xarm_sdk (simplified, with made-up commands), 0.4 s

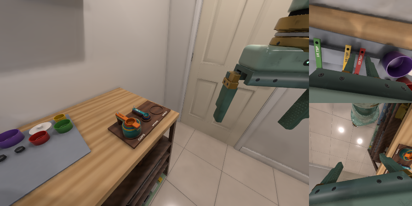R 383 -150 278, 0 0 -100, 0 100 0, 110. L 302 756 43, 1 -1 -100, 83 -55 1, 30. Base. Camera 207 14 412, 82 13 -55, 15 -99 0
right.set_servo_cartesian([383.3, -149.5, 278.2, -180.0, -0.1, -180.0])
right.set_gripper_position(850)
left.set_servo_cartesian([301.5, 756.2, 43.3, 179.4, 0.0, 56.4])
left.set_gripper_position(231)
base.move(0.0, 0.0, 0.0)

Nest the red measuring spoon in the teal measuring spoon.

right.set_servo_cartesian([383.4, -149.5, 278.2, -180.0, -0.1, -180.0])
left.set_servo_cartesian([301.6, 756.5, 40.7, 179.4, -0.1, 56.5])
base.move(0.2, -0.1, 0.0)
